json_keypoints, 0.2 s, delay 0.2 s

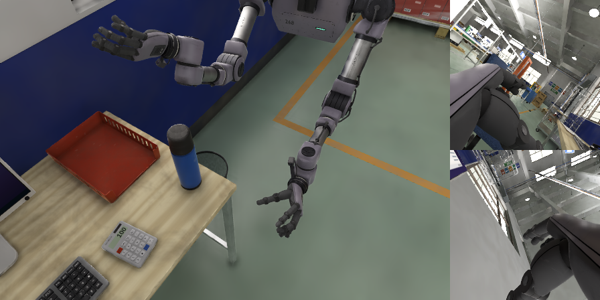R 722 -293 1291, 28 -75 60, 90 42 10, 96, tips 15 -12 123, 26 105 124, 5 106 125, -16 106 122, -40 102 103. L 754 167 829, 83 -56 -6, -55 -77 -33, 96, tips 15 12 123, 26 -105 124, 5 -106 125, -16 -106 122, -40 -102 103. Camera 1162 299 1656, -53 -35 -78, -49 87 -6
{"right": {"points": [688.4, -203.2, 1218.2, 669.8, -317.0, 1285.0, 774.5, -268.3, 1296.3], "thumb": [15.1, -12.1, 123.1], "index": [25.9, 105.4, 124.4], "middle": [5.0, 106.3, 125.3], "ring": [-16.1, 106.2, 121.7], "little": [-39.7, 102.0, 103.2]}, "left": {"points": [655.2, 234.4, 835.9, 722.5, 122.4, 809.5, 785.9, 211.6, 848.0], "thumb": [15.0, 12.0, 123.1], "index": [25.9, -105.4, 124.4], "middle": [5.0, -106.2, 125.3], "ring": [-16.1, -106.4, 121.7], "little": [-39.7, -102.1, 103.2]}}

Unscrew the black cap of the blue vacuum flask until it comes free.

{"right": {"points": [718.9, -198.0, 1225.0, 705.9, -329.9, 1211.4, 808.2, -293.2, 1251.9], "thumb": [15.0, -12.0, 123.1], "ring": [-16.1, 106.2, 121.8]}, "left": {"points": [675.3, 192.9, 843.3, 717.3, 69.5, 815.2, 798.7, 143.2, 852.6]}}
